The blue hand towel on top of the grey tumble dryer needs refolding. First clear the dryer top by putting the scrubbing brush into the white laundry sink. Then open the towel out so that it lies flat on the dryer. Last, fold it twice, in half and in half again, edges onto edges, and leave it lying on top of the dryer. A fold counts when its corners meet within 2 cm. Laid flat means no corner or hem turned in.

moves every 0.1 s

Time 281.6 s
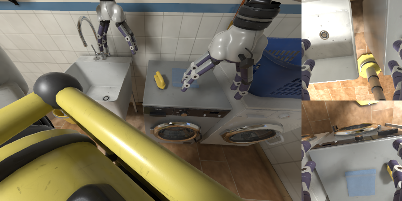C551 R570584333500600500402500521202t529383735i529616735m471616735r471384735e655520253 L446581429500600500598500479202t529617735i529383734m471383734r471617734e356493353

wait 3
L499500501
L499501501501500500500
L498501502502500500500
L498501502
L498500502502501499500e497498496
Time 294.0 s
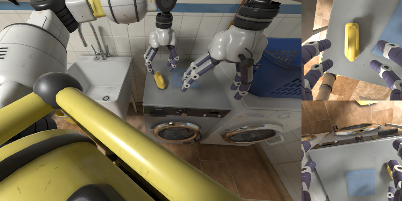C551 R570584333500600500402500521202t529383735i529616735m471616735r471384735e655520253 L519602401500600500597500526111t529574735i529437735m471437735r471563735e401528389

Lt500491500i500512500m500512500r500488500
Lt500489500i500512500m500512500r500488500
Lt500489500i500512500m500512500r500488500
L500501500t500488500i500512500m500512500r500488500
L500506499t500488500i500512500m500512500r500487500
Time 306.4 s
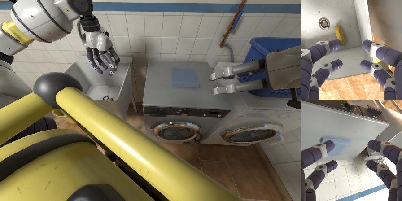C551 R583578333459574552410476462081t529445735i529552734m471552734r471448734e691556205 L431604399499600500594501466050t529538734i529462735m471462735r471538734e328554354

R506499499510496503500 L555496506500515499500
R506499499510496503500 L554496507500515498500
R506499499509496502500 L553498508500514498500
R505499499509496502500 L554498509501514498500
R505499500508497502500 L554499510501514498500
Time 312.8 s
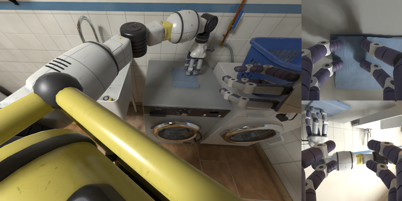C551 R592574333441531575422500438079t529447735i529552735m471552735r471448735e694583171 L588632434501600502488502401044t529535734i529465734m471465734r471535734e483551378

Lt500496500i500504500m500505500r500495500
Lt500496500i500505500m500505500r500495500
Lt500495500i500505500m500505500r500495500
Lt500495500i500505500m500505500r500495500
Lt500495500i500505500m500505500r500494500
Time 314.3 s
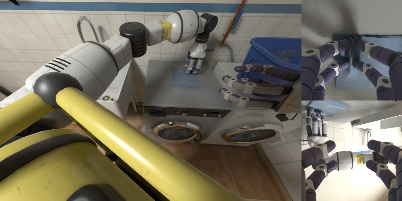C551 R592574333441531575422500438079t529447735i529552735m471552735r471448735e694583171 L588632434501600502488502401013t529523734i529485734m471481735r471514735e482551378

L500504500i500505500m500501499r500494499
Li500506500m500500499r500492499
L499504500i500506500r500497499
L499503500i500506499
Lt500498499i500506497m500505498r500494497
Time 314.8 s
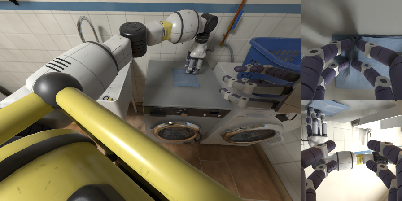C551 R592574333441531575422500438079t529447735i529552735m471552735r471448735e694583171 L588632434501600502489502401008t529523734i529490735m471480735r471511735e482551378

L500504500499500500500t500488496i500518491m500519493r500480491
Lt500480492i500529485m500531486r500468484
Lt500478490i500531482m500535482r500464480
Lm500535483
Lr500465481
L499503501
hold
hold
L500504500
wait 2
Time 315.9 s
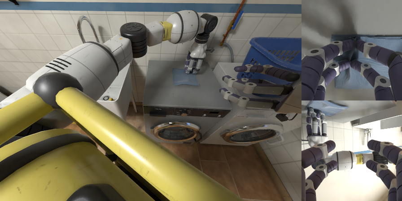C551 R592574333441531575422500438079t529447735i529552735m471552735r471448735e694583171 L588632434501600501489501401000t529520733i529495733m471483734r471508734e483551378

hold
L499496499
L497490497501500499500
L495479494502500498500
L494467492502500498500
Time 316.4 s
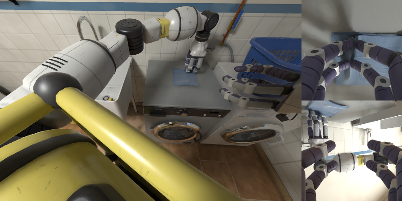C551 R592574333441531575422500438079t529447735i529552735m471552735r471448735e694583170 L586626432502600504489504401000t529520733i529495733m471483734r471508734e479549380

L493457490502500498500
L492456488501501498500
L491455487501502499500
L491454487501502499500
L491452485501504499500
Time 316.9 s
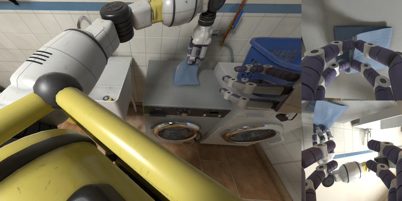C551 R592574333441530575422500438079t529447735i529552735m471552735r471448735e694583171 L582602426506599509486510401000t529519733i529495733m471483734r471508734e466536383

L489452485501505499500
L488451484501506500500
L487450483501507500500
L488449482501508500500
L486450481501509501500e490473494
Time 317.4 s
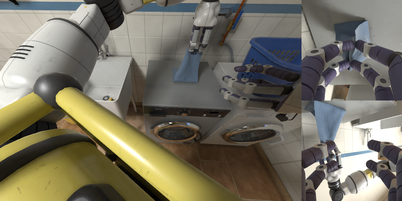C551 R592574333441530575422500438079t529447735i529552735m471552735r471448735e694584171 L576575417509599513474515405000t530519733i529495733m471483734r471508734e457523383

L486450481501509501500e491472493
L487449481501509501500
L487450481501509501500
L486451481502510502500
L486449481502510502500
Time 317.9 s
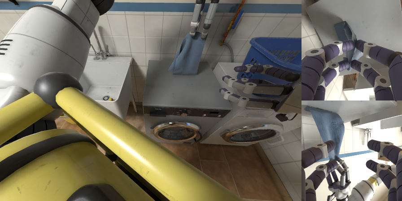C551 R592574333441530575422500438079t529447735i529552735m471552735r471448735e694584170 L568549407511598516457519412000t530520733i529495733m471483734r471508734e450510379

L487448480501509502500e494467484
L488448479501509502500e493462480
L489450479502510502500e493461477
L488449479502510502500e494461476
L488449480501509502500e496462474
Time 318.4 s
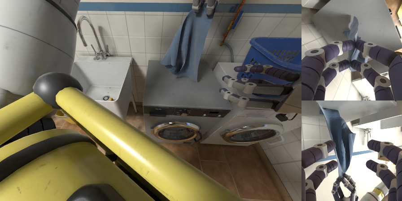C551 R592574333441530575422500438079t529447735i529552735m471552735r471448735e694584171 L562522396512598517441521422000t530520733i529495733m471483734r471508734e446491370

L489449479501509502500e498464473
L491451479501509502500e502472475
L491451479501509502500e503472473
L491453480501509502500e504471471
L491455480502509502500e506476474
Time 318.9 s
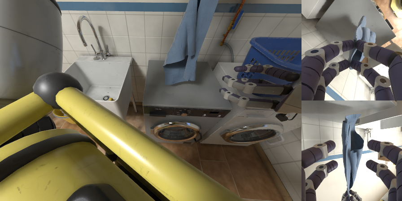C551 R592574333441530575422500438079t529447735i529552735m471552735r471448735e694584171 L556494384512598516428520434000t530520733i529495733m471483734r471508734e446474355

L493463483502507502500e507484481
L496476490501504501500e507490487
L498485495501503501500e505494491
L499494497
hold
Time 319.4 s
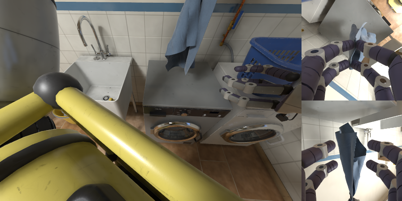C551 R592574333441531575422500438079t529447735i529552735m471552735r471448735e694583171 L554484380512598517423520440000t530520733i529495733m471483734r471508734e448468349

hold
hold
hold
hold
hold
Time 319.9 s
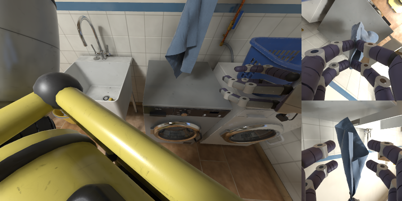C551 R592574333441531575422500438079t529447735i529552735m471552735r471448735e694583171 L554485380512598517423520439000t530520733i529495733m471483734r471508734e448468349

hold
hold
hold
L499500500
hold
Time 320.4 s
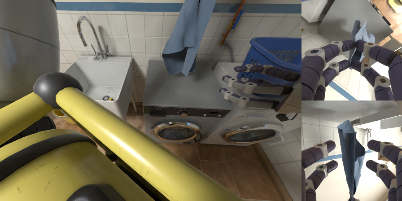C551 R592574333441531575422500438079t529447735i529552735m471552735r471448735e694583171 L554485380512598517423520439000t530520733i529495733m471483734r471508734e448468349

hold
hold
hold
hold
hold
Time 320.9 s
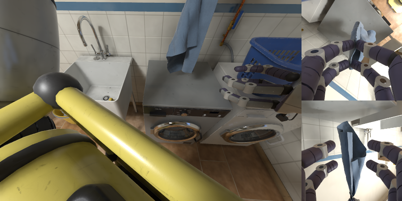C551 R592574333441531575422500438079t529447735i529552735m471552735r471448735e694583171 L554485380512598517423520439000t530520733i529495733m471483734r471508734e448468349

hold
hold
hold
hold
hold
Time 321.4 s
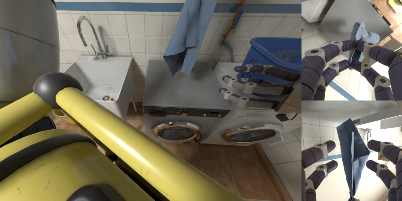C551 R592574333441531575422500438079t529447735i529552735m471552735r471448735e694583171 L554485380512598517423520439000t530520733i529495733m471483734r471508734e448468349

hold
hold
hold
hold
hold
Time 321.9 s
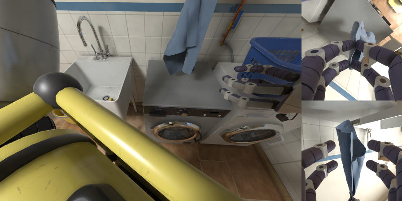C551 R592574333441531575422500438079t529447735i529552735m471552735r471448735e694583171 L554485380512598517423520439000t530520733i529495733m471483734r471508734e448468349

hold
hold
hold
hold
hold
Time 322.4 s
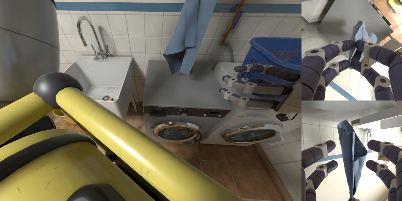C551 R592574333441531575422500438079t529447735i529552735m471552735r471448735e694583171 L554485380512598517423520439000t530520733i529495733m471483734r471508734e448468349

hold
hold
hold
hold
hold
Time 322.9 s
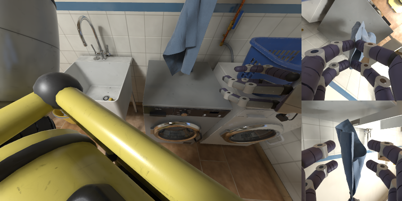C551 R592574333441531575422500438079t529447735i529552735m471552735r471448735e694583171 L554485380512598517423520439000t530520733i529495733m471483734r471508734e448468349

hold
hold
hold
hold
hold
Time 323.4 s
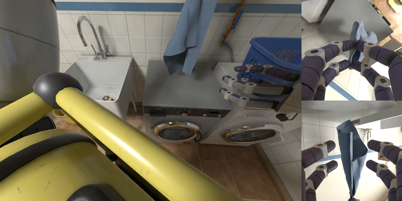C551 R592574333441531575422500438079t529447735i529552735m471552735r471448735e694583171 L554485380512598517423520439000t530520733i529495733m471483734r471508734e448468349

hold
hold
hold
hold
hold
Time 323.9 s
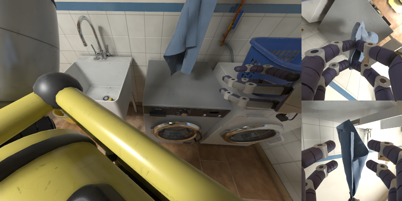C551 R592574333441531575422500438079t529447735i529552735m471552735r471448735e694583171 L554485380512598517423520439000t530520733i529495733m471483734r471508734e448468349

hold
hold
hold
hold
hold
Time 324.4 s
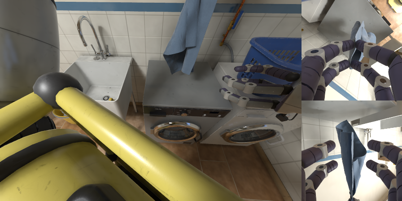C551 R592574333441531575422500438079t529447735i529552735m471552735r471448735e694583171 L554485380512598517423520439000t530520733i529495733m471483734r471508734e448468349

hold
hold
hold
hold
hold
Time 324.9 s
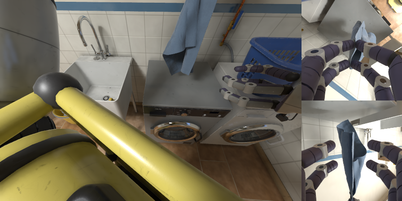C551 R592574333441531575422500438079t529447735i529552735m471552735r471448735e694583171 L554485380512598517423520439000t530520733i529495733m471483734r471508734e448468349

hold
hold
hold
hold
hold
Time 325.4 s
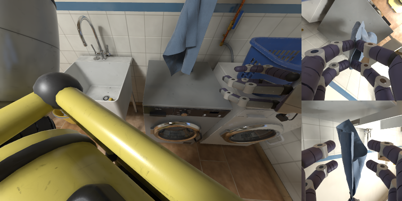C551 R592574333441531575422500438079t529447735i529552735m471552735r471448735e694583171 L554485380512598517423520439000t530520733i529495733m471483734r471508734e448468349

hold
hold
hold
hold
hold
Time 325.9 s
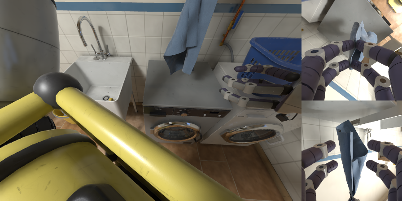C551 R592574333441531575422500438079t529447735i529552735m471552735r471448735e694583171 L554485380512598517423520439000t530520733i529495733m471483734r471508734e448468349

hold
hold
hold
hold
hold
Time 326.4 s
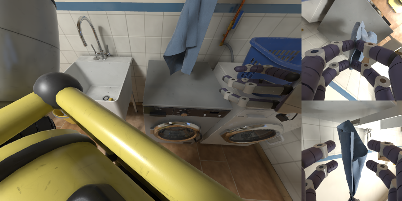C551 R592574333441531575422500438079t529447735i529552735m471552735r471448735e694583171 L554485380512598517423520439000t530520733i529495733m471483734r471508734e448468349

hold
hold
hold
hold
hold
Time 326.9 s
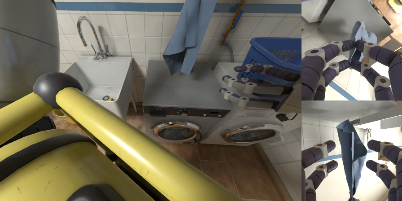C551 R592574333441531575422500438079t529447735i529552735m471552735r471448735e694583171 L554485380512598517423520439000t530520733i529495733m471483734r471508734e448468349

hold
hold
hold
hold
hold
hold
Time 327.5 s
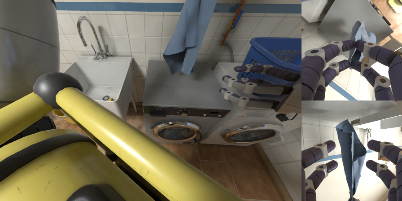C551 R592574333441531575422500438079t529447735i529552735m471552735r471448735e694583171 L554485380512598517423520439000t530520733i529495733m471483734r471508734e448468349

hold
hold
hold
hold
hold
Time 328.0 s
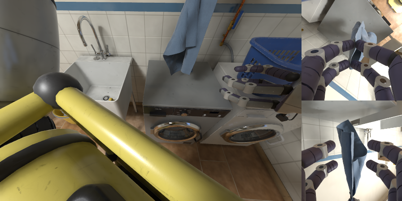C551 R592574333441531575422500438079t529447735i529552735m471552735r471448735e694583171 L554485380512598517423520439000t530520733i529495733m471483734r471508734e448468349

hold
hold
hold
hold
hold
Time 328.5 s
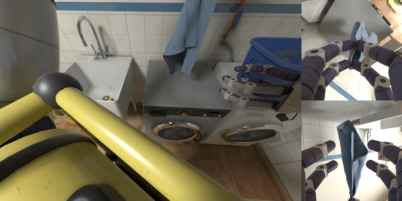C551 R592574333441531575422500438079t529447735i529552735m471552735r471448735e694583171 L554485380512598517423520439000t530520733i529495733m471483734r471508734e448468349

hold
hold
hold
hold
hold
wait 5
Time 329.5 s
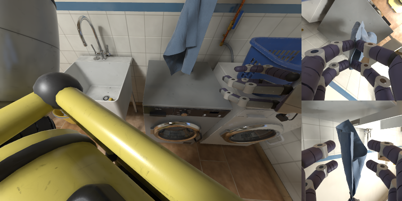C551 R592574333441531575422500438079t529447735i529552735m471552735r471448735e694583171 L554485380512598517423520439000t530520733i529495733m471483734r471508734e448468349

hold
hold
Rt500501500i500499500m500499500r500501500
R497502503t500512500i500488500m500488500r500512500
R492504508501500501500
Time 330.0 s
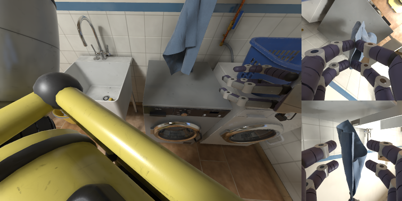C551 R591575334441530575422500438067t529454735i529547735m471547735r471453735e694584171 L554485380512598517423520439000t530520733i529495733m471483734r471508734e448468349

R485508516503500502500t500512500i500488500m500488500r500512500
R479511523504500503500t500503499i500495499m500495499r500505499
R476513527505500504500t500511497i500484496m500484496r500516496
R473513529506501504500t500504499i500495499m500495499r500505499
R472514528506501505500t500512497i500484496m500484496r500516496
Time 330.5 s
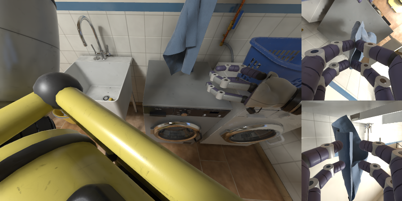C551 R578580347439521576422500437039t529466733i529531733m471531733r471469733e692592185 L554485380512598517423520439000t530520733i529495733m471483734r471508734e448468349

R472513529506501505500t500499501i500500501m500500501r500500501e488525531
R474512528505501504500t500497502i500505502m500505502r500495502e487523531
R475509527504501503500
R479506524503501502500
R481504523
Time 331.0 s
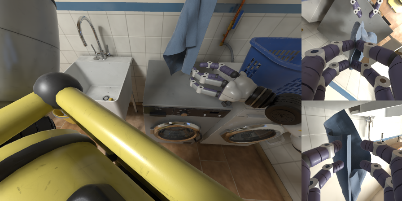C551 R565585362438512577422500437045t529465735i529535734m471535734r471465734e684604203 L554485380512598517423520439000t530520733i529495733m471483734r471508734e448468348

R484502521e487513525
R484501520e487510525
R485500519e487510523 L500500500
R486500518e487509522
R489500515e490507517
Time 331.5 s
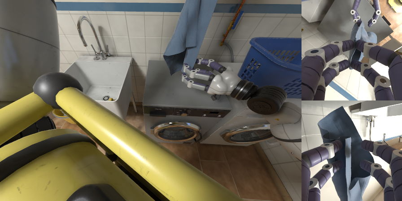C551 R557586373438512577422500437045t529464735i529535734m471535734r471465734e678609216 L554485380512598517423520439000t530520733i529495733m471483734r471508734e448468349

R492500510e492506512
R496499505e495505506
R499499502e498503502
R500500500e499502500
Re500502499
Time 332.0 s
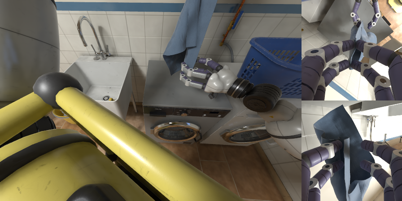C551 R555586375438512578422500438045t529464735i529535734m471535734r471465734e676610220 L554485380512598517423520439000t530520733i529495733m471483734r471508734e448469349

hold
hold
hold
hold
hold
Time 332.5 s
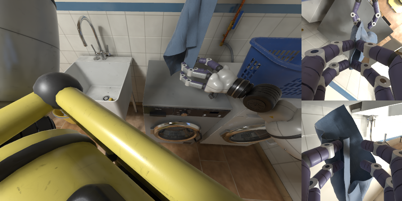C551 R555585375438511578422500438045t529464735i529535734m471535734r471465734e676611219 L554485380512598517423520439000t530520733i529495733m471483734r471508734e448468349

hold
hold
hold
hold
hold
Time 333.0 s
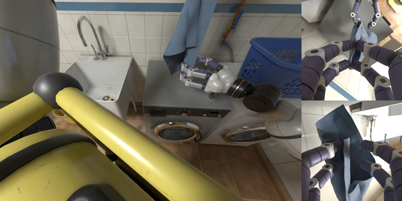C551 R555585375438511578422500438045t529464735i529535734m471535734r471465734e676611219 L554485380512598517423520439000t530520733i529495733m471483734r471508734e448468349

hold
hold
hold
hold
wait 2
Rt500505500i500495500m500495500r500505500
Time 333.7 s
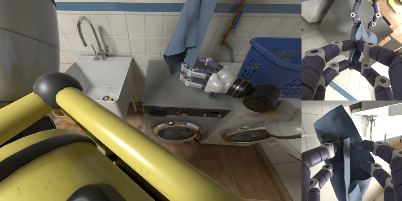C551 R555585375438511578422500438045t529464735i529535734m471535734r471465734e676611219 L554485380512598517423520439000t530520733i529495733m471483734r471508734e448468349

hold
Rt500505500
Rt500505500i500495500m500495500r500505500
Rt500505500i500496500m500496500r500505500
Rt500505500i500496500m500496500
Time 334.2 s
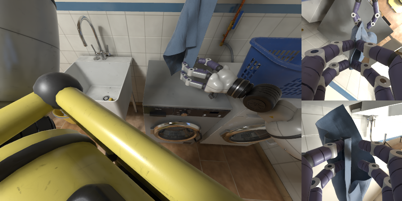C551 R555585375438511578422500438030t529473735i529528734m471528734r471472734e676611219 L554485380512598517423520439000t530520733i529495733m471483734r471508734e448468349

Rt500505500i500495500m500495500r500505500
Rt500505500r500505500
Rt500505500i500496500m500496500
Rt500505500i500495500m500495500r500505500
Rt500505500r500505500
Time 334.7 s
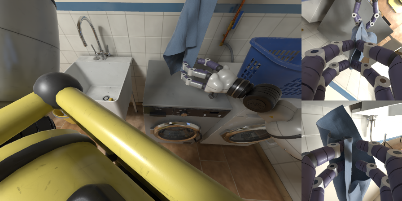C551 R555585375438511578422500438016t529480735i529522734m471522734r471478734e676611219 L554485380512598517423520439000t530520733i529495733m471483734r471508734e448468349

Rt500505500i500495500m500495500
Rt500505500i500495500m500495500r500505500
Rt500505500i500495500m500495500r500505500
Rt500505500i500495500m500495500r500505500
Rt500505500i500495500m500495500r500505500
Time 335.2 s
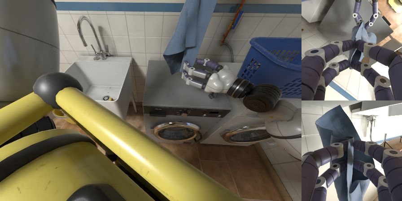C551 R555585375438511578422500438001t529488735i529515734m471515734r471486735e676611219 L554485380512598517423520439000t530520733i529495733m471483734r471508734e448468349

Rt500505500i500495500m500495500r500505500
Rt500506500i500494500m500495500r500505500
Rt500502499i500498499m500494499r500506499
Rm500493499r500507499
Rt500509496i500489495m500490496r500510496
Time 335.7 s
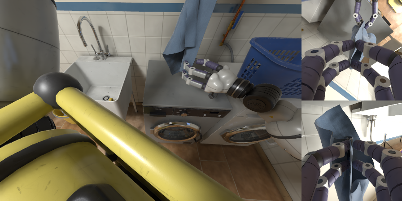C551 R555585375438511578422500438000t529489736i529515736m471513736r471487736e676611219 L554485380512598517423520439000t530520733i529495733m471483734r471508734e448468349

Rt500519492i500475489m500477489r500523489
Rt500527487i500463482m500465481r500535481
Rt500528485i500460479m500461478r500539478
Rt500527486
hold
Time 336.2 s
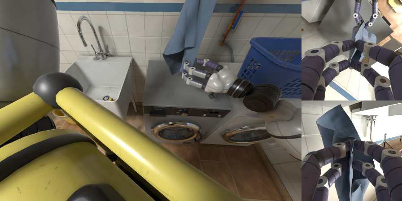C551 R555585375438511578422500438000t529493735i529514735m471513736r471488736e676610219 L554485380512598517423520439000t530520733i529495733m471483734r471508734e448468349

Rr500538479
hold
hold
hold
hold
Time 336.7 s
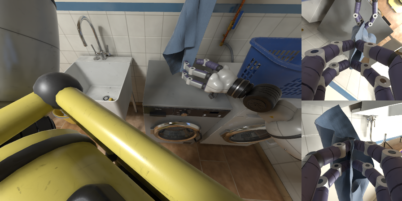C551 R555585375438511578422500438000t529493735i529514735m471513736r471488736e676610219 L554485380512598517423520439000t530520733i529495733m471483734r471508734e448468349

hold
hold
hold
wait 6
R503497498500500499500 L499500498499497500500
R507492494499500496500 L497501496499494499500e494494494
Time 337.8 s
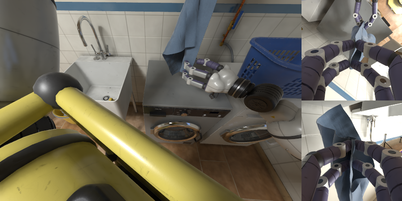C551 R556585374438512578422501438000t529493735i529514735m471513736r471488736e676610219 L554485379512598517425520437000t530520733i529495733m471483734r471508734e448468349

R514485489497500492500e516466495 L494502493498489499500e487489491
R519478486496499489500e520451493 L490503489497484498500e485491494
R523474484495498487500e520444492 L488504487496481498500e483492495
R525474483494498486500 L488506488496479498500e481488489
R525471481494497485500i500461480m500462479 L488504487496478498500e481488488
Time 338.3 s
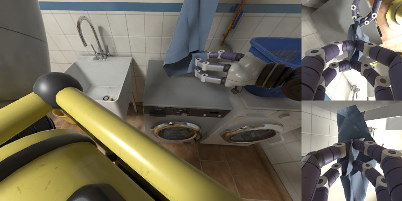C551 R568573365442530575424513436000t529493735i529514735m471512735r471488735e685588214 L548488374510598515451518414000t530520733i529495733m471483734r471508734e439463344

R524472481493497485500 L487503485496479498500e483492492
R525474482493497485500 L488505487496479498500e484495495
R524474483493496485500 L488506488495479498500e485496496
R524473482493496485500 L488506486495479498500e485496496
R522473482493496486500 L488507486496479499500e486495495
